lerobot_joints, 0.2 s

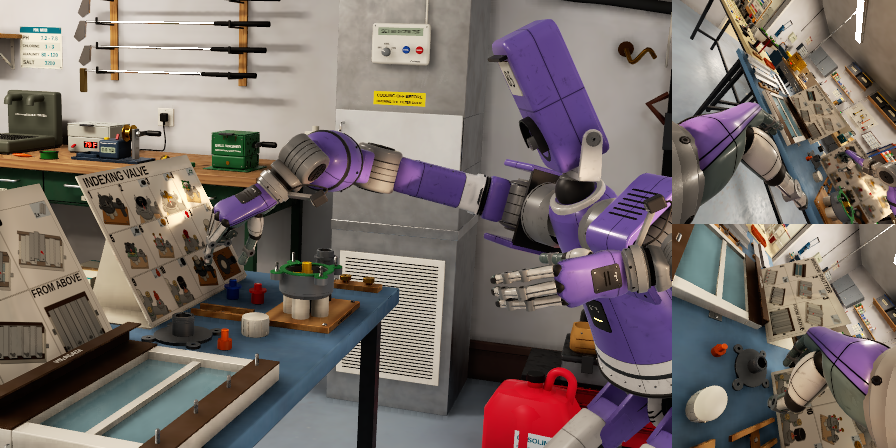R joints 138 31 -93 74 62 -69 30, 719 -179 1015, 17 -31 -94, 97 21 11, 34, tips 15 13 124, 15 81 126, 6 44 74, -10 40 66. L joints -6 61 65 133 107 -47 74, 421 283 1081, 33 -93 -18, -92 -36 17, 96, tips 15 12 123, 21 -106 124, 4 -106 125, -13 -107 122. Torso joints 317. Base. Camera 1173 1318 1373, -40 -90 -18, -92 40 3
{"right_j1.pos": 137.8, "right_j2.pos": 31.1, "right_j3.pos": -93.1, "right_j4.pos": 73.9, "right_j5.pos": 62.2, "right_j6.pos": -69.2, "right_j7.pos": 29.9, "right_grip.pos": 36, "right_thumb_x.pos": 15.2, "right_thumb_y.pos": 13.1, "right_thumb_z.pos": 124.4, "right_index_x.pos": 15.0, "right_index_y.pos": 80.7, "right_index_z.pos": 125.6, "right_middle_x.pos": 5.9, "right_middle_y.pos": 43.7, "right_middle_z.pos": 74.3, "right_ring_x.pos": -9.9, "right_ring_y.pos": 40.1, "right_ring_z.pos": 66.0, "left_j1.pos": -6.2, "left_j2.pos": 60.8, "left_j3.pos": 65.5, "left_j4.pos": 132.8, "left_j5.pos": 106.9, "left_j6.pos": -46.7, "left_j7.pos": 74.4, "left_grip.pos": 100, "left_thumb_x.pos": 15.0, "left_thumb_y.pos": 12.0, "left_thumb_z.pos": 123.1, "left_index_x.pos": 21.1, "left_index_y.pos": -105.6, "left_index_z.pos": 124.2, "left_middle_x.pos": 4.0, "left_middle_y.pos": -106.2, "left_middle_z.pos": 125.3, "left_ring_x.pos": -12.6, "left_ring_y.pos": -106.9, "left_ring_z.pos": 121.5, "t1.pos": 316.6, "forward.pos": 0.0, "left.pos": 0.0, "turn_left.pos": 0.0}

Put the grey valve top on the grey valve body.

{"right_j1.pos": 136.4, "right_j2.pos": 27.6, "right_j3.pos": -93.4, "right_j4.pos": 64.9, "right_j5.pos": 65.0, "right_j6.pos": -61.9, "right_j7.pos": 16.2, "right_grip.pos": 36, "right_thumb_x.pos": 15.2, "right_thumb_y.pos": 13.3, "right_thumb_z.pos": 124.5, "right_index_x.pos": 15.5, "right_index_y.pos": 80.7, "right_index_z.pos": 125.3, "right_middle_x.pos": 5.9, "right_middle_y.pos": 43.8, "right_middle_z.pos": 74.7, "right_ring_x.pos": -10.1, "right_ring_y.pos": 40.1, "right_ring_z.pos": 66.5, "left_j1.pos": -6.2, "left_j2.pos": 60.8, "left_j3.pos": 65.3, "left_j4.pos": 132.8, "left_j5.pos": 106.9, "left_j6.pos": -46.6, "left_j7.pos": 74.2, "left_grip.pos": 100, "left_thumb_x.pos": 15.0, "left_thumb_y.pos": 12.0, "left_thumb_z.pos": 123.1, "left_index_x.pos": 21.1, "left_index_y.pos": -105.6, "left_index_z.pos": 124.2, "left_middle_x.pos": 4.0, "left_middle_y.pos": -106.2, "left_middle_z.pos": 125.3, "left_ring_x.pos": -12.6, "left_ring_y.pos": -106.9, "left_ring_z.pos": 121.5, "t1.pos": 317.3, "forward.pos": 0.0, "left.pos": 0.0, "turn_left.pos": 0.0}
